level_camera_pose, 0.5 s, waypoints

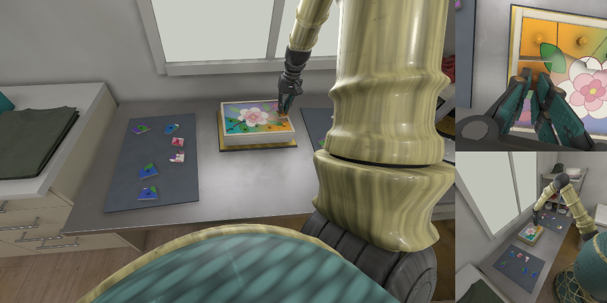R 243 522 690, 0 100 0, -100 0 8, 11. Base. Head -32 50. Camera 1430, 0 77 64, 100 0 0
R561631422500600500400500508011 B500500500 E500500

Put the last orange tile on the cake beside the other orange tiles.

R561634422501600500400501508009
